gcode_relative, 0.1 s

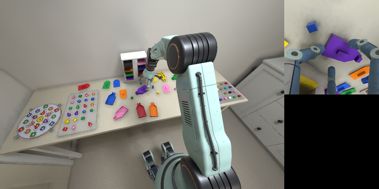R 533 -44 45, -3 17 -98, -24 95 18, 61, tips 0 -24 147, 40 23 147, -40 23 147. Base. Camera 49 183 612, 57 -22 -79, -37 -93 0

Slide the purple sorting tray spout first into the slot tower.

G91 G1 X0.0 Y0.0 Z0.0 A0.0 B0.0 C0.0 S64.9
